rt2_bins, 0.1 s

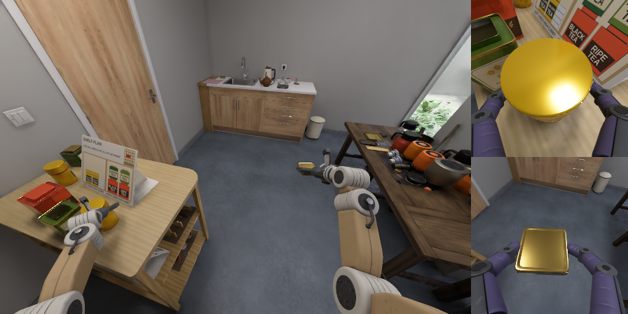R 611 -325 1103, 82 1 -58, 1 -100 0, 65, tips 0 -50 146, 0 32 147. L 497 604 937, 55 53 -64, 69 -73 0, 114, tips 0 66 146, 0 -65 146. Base. Head 0 38. Camera 102 1 1565, 79 0 -62, 0 -100 0

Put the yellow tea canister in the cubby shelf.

0 128 128 128 128 128 128 154 128 128 128 128 128 128 128 128 128 128 128 128 45 128 125 128 128 130 128 128 128 128 128 128
